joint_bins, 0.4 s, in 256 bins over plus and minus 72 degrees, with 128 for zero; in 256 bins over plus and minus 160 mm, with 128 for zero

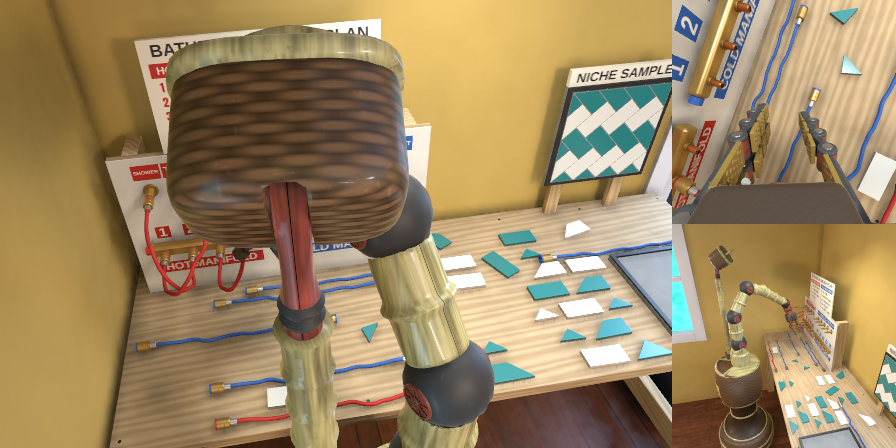R joints -15 -3 26 100 -30 49 114, 576 40 210, 28 -32 -91, -95 -21 -22, 38. Torso joints 173. Base. Camera -318 268 1057, 73 -27 -62, -37 -93 -3

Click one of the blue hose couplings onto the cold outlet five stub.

129 132 143 131 114 117 172 73 128 128 128 128
